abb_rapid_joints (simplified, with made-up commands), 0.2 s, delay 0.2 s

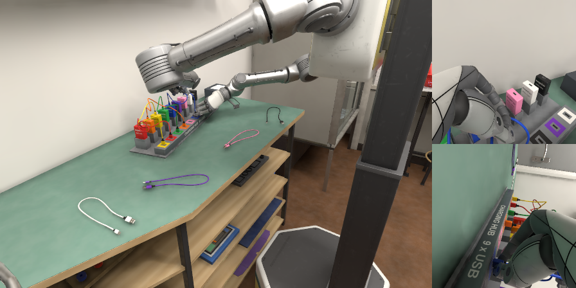R joints 29 28 -48 90 79 -22 -109, 669 -3 872, 80 37 -47, -37 92 10, 0, tips 17 43 134, 17 59 135, 7 49 68, -11 46 60. L joints 56 44 -78 96 33 -30 95, 695 32 976, -6 -58 -82, -100 10 0, 0, tips 19 -47 122, 20 -58 124, 7 -48 68, -11 -47 60. Torso joints 848. Base. Camera -154 916 1373, 54 -69 -48, -80 -59 -4
T_ROB_R: MoveAbsJ [29.4,28.0,-48.4,89.6,79.5,-22.1,-108.9], v10, fine, tool0;
T_ROB_R: g_MoveTo 0.0;
T_ROB_R: Set_thumb [17.3,42.8,133.6];
T_ROB_R: Set_index [17.5,59.3,135.4];
T_ROB_R: Set_middle [7.2,49.1,67.6];
T_ROB_R: Set_ring [-11.1,46.3,60.2];
T_ROB_L: MoveAbsJ [56.5,44.0,-78.1,95.9,33.4,-30.3,94.6], v10, fine, tool0;
T_ROB_L: g_MoveTo 0.0;
T_ROB_L: Set_thumb [19.1,-47.0,122.2];
T_ROB_L: Set_index [19.8,-57.9,124.2];
T_ROB_L: Set_middle [7.2,-48.3,68.2];
T_ROB_L: Set_ring [-10.9,-46.8,60.2];
Set_torso [848.5];
Set_base [0.0,0.0,0.0];

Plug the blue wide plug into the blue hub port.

T_ROB_R: MoveAbsJ [28.6,27.5,-48.4,90.7,73.4,-22.2,-104.1], v30, fine, tool0;
T_ROB_R: Set_thumb [17.2,41.9,133.2];
T_ROB_R: Set_index [17.5,60.2,135.4];
T_ROB_R: Set_middle [7.2,49.0,67.4];
T_ROB_R: Set_ring [-11.1,46.1,60.0];
T_ROB_L: MoveAbsJ [56.5,44.2,-78.0,96.2,33.3,-30.5,94.7], v10, fine, tool0;
T_ROB_L: Set_thumb [23.1,-78.1,103.9];
T_ROB_L: Set_index [25.9,-30.1,102.3];
T_ROB_L: Set_middle [7.2,-48.3,68.1];
T_ROB_L: Set_ring [-10.9,-46.9,60.3];
Set_base [-0.1,-0.1,0.0];
